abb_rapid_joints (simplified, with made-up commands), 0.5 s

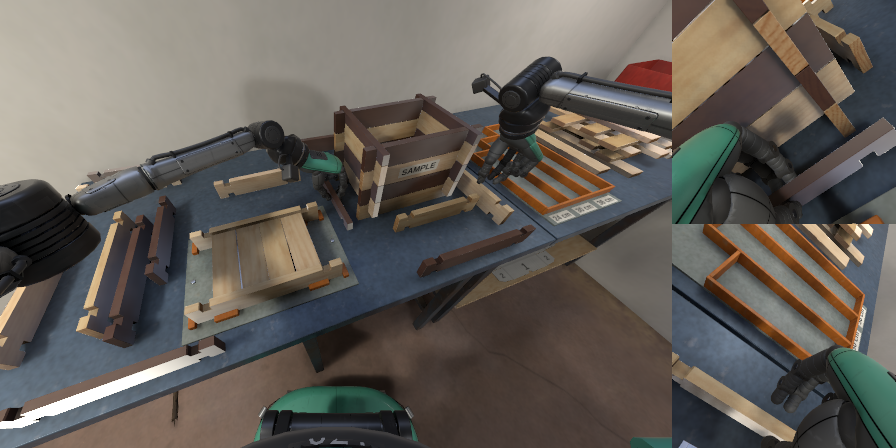R joints 106 53 -101 83 69 -91 100, 585 -367 76, -7 16 -98, 33 -93 -18, 28, tips 15 25 124, 24 68 125, 7 68 125, -10 40 66, -21 39 60. L joints 82 32 -80 80 98 -48 -32, 583 8 22, 4 -13 -99, -35 93 -13, 9, tips 15 -35 124, 23 -59 125, 6 -59 125, -10 -40 61, -20 -38 54. Torso joints 224. Base. Head 0 41. Camera 147 0 420, 65 0 -76, 0 -100 0
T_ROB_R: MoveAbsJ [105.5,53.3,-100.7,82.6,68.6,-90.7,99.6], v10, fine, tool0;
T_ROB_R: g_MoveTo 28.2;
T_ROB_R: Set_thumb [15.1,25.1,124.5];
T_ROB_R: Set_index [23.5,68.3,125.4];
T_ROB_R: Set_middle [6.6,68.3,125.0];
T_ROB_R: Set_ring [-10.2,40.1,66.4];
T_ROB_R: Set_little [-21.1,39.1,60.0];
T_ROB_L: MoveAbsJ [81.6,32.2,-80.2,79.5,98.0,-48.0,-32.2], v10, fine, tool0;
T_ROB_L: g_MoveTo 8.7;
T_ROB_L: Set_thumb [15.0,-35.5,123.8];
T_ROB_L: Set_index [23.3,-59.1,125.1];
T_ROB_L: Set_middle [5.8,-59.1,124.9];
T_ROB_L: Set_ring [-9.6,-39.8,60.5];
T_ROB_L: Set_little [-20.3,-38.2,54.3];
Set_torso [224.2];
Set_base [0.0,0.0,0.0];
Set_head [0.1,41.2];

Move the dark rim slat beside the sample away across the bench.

T_ROB_R: MoveAbsJ [105.6,53.3,-100.7,82.7,68.5,-90.7,99.6], v10, fine, tool0;
T_ROB_R: g_MoveTo 28.4;
T_ROB_R: Set_thumb [15.3,25.6,123.9];
T_ROB_R: Set_index [23.5,68.4,125.4];
T_ROB_R: Set_middle [6.6,68.5,125.0];
T_ROB_R: Set_ring [-10.5,40.0,65.7];
T_ROB_R: Set_little [-20.7,39.1,60.1];
T_ROB_L: MoveAbsJ [87.1,38.1,-78.8,87.5,93.5,-50.4,-18.0], v150, fine, tool0;
T_ROB_L: g_MoveTo 0.0;
T_ROB_L: Set_thumb [17.8,-55.6,115.7];
T_ROB_L: Set_index [21.7,-48.7,121.2];
T_ROB_L: Set_middle [5.4,-49.9,120.9];
T_ROB_L: Set_ring [-9.8,-40.1,60.7];
T_ROB_L: Set_little [-19.8,-38.3,54.5];
Set_base [0.0,0.1,0.0];
Set_head [0.0,41.2];
